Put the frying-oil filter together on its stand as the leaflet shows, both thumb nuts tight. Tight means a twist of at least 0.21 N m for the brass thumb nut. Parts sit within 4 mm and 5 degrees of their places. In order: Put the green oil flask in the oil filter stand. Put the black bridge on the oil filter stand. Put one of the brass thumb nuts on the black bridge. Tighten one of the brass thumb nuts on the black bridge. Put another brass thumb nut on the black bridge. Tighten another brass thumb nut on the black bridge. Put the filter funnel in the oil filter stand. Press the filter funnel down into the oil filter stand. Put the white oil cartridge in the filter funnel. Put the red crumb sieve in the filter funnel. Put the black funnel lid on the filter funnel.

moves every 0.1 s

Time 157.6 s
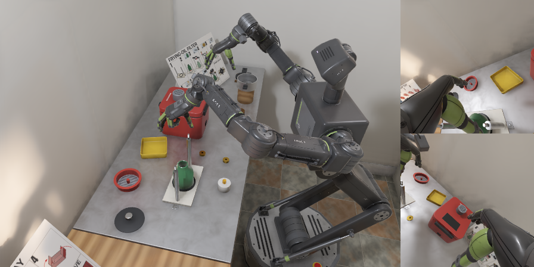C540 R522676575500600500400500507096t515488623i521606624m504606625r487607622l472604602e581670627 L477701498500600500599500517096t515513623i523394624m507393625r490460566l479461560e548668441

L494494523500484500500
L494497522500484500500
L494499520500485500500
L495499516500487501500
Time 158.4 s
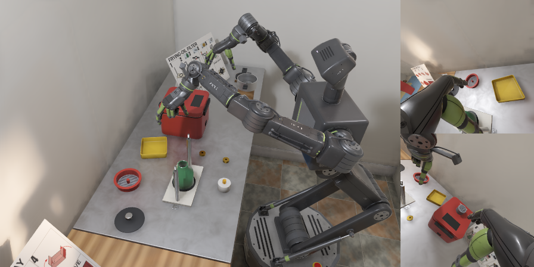C540 R522676575500600500400500507096t515488623i521606624m504606625r487607622l472604602e581669627 L472700511500600500589500545096t515513623i523394624m507393625r490460566l479461560e551668471

L501499498500500500500
hold
hold
hold
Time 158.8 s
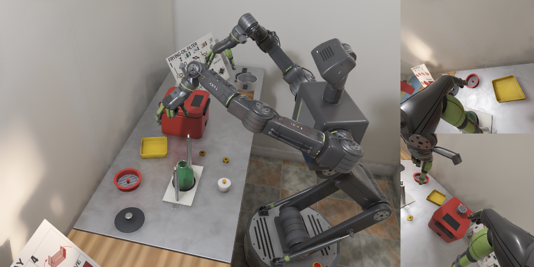C540 R522676575500600500400500507096t515488623i521606624m504606625r487607622l472604602e581669627 L472700511501600500589500546096t515513623i523394624m507393625r490460566l479461560e551668471

hold
R502498497 L502499497
R502497497
L502499498
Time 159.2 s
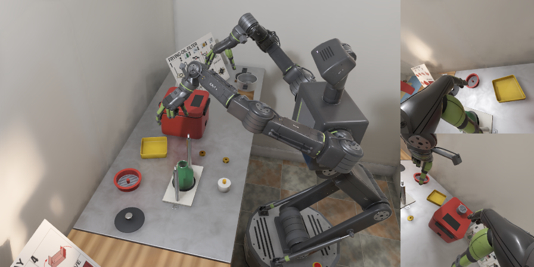C540 R523676574500600500400500507096t515488623i521606624m504606625r487607622l472604602e580669627 L472700510500600500589500546096t515513623i523394624m507393625r490460566l479461560e551668470

hold
R502499499
hold
B500499498
B500495492
B499490482
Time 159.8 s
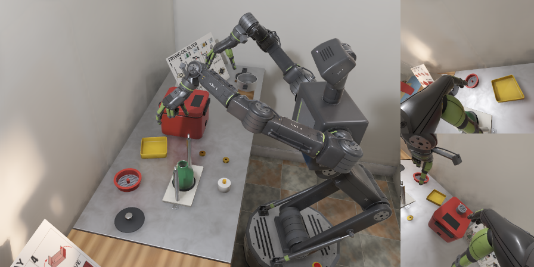C540 R523675575500600500400500508096t515488623i521606624m504606625r487607622l472604602e582669628 L472700512500600500589499545096t515513623i523394624m507393625r490460566l479461560e550668472

L502499501 B498485471
R502499502500500500500 B498479460
R502499501 B498474452
B497470444
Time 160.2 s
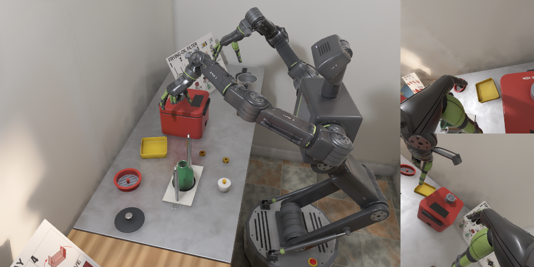C540 R533675596500600500402500519096t515488623i521606624m504606625r487607622l472604602e596669642 L475700539500600500594499534096t515513623i523394624m507393625r490460566l479461560e547667490

B496466438
B495463431
B494461426
B494460423
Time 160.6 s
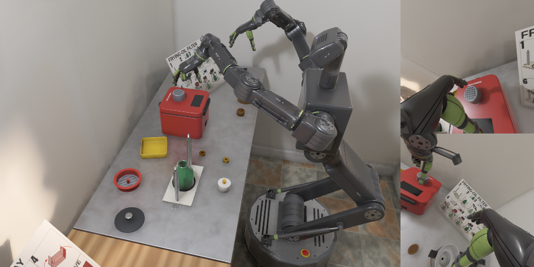C540 R555676630500600500408500539096t515488623i521606624m504606625r487607622l472604602e627669662 L486700586501600500599499514096t515513623i523394624m507393625r490460566l479461560e547667523

B495458422
B495458421
B494458422
B494459424
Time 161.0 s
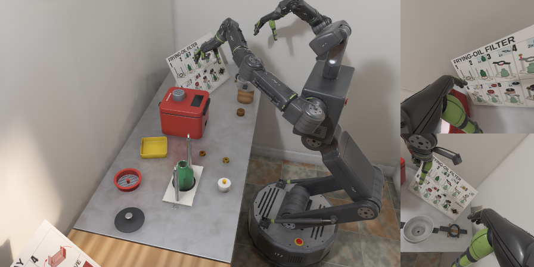C540 R588676663500600500420500560096t515488623i521606624m504606625r487607622l472604602e666669676 L511700636501600500599499490096t515513623i523394624m507393625r490460566l479461560e556667560

B495462428
B495464432
B496467439
B497472447
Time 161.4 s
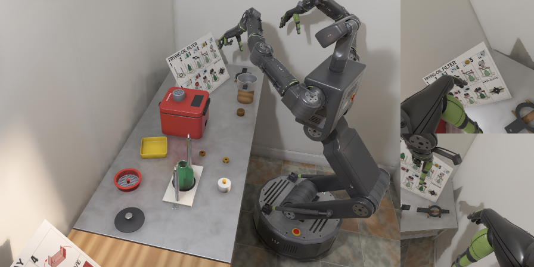C540 R624676684500600500434500575096t515488623i521606624m504606625r487607622l472604602e701669681 L543699674500600500595500470096t515513623i523394624m507393625r490460566l479461560e570667590

B498477455
B498481465
B499486474
B499491484
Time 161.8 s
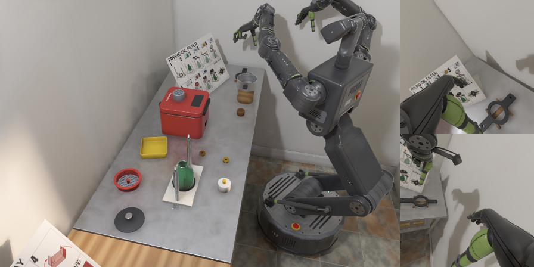C540 R644676692500600500443500582096t515488623i521606624m504606625r487607622l472604602e721669680 L563700691500600499591500459096t515513623i523394624m507393625r490460566l479461560e580667605

hold
hold
hold
hold
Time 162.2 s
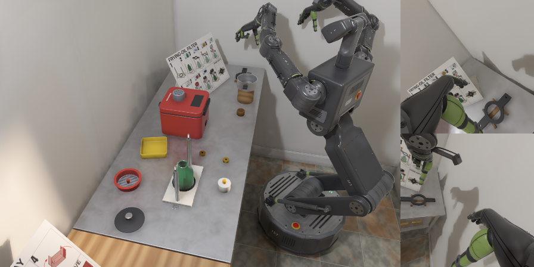C540 R646675692500600500444500583096t515488623i521606624m504606625r487607622l472604602e723669680 L564700692500600500591500458096t515513623i523394624m507393625r490460566l479461560e581667606

hold
hold
hold
hold
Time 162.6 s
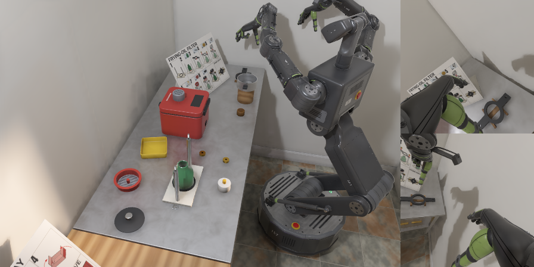C540 R646676693500600500444500583096t515488623i521606624m504606625r487607622l472604602e723669680 L565700693500600500591500458096t515513623i523394624m507393625r490460566l479461560e582668607

L499501498
L500511498
L500523498
L499535499
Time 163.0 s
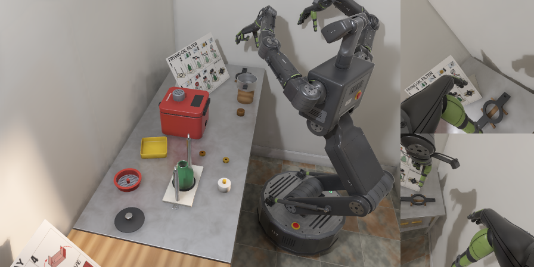C540 R646676693500600500444500583096t515488623i521606624m504606625r487607622l472604602e723669680 L565705693500600500591500458096t515513623i523394624m507393625r490460566l479461560e579670606

R500499499 L499544500
L500550499
L500551499e492525500
L499548499e496523501
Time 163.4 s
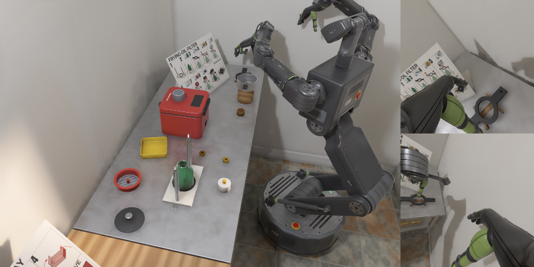C540 R646676693500600500444500583096t515488623i521606624m504606625r487607622l472604602e723669680 L564727693500600499591500458096t515513623i523394624m507393625r490460566l479461560e574681606

L499543499501499500500
L500534499
L500523499e501520502
L500511499
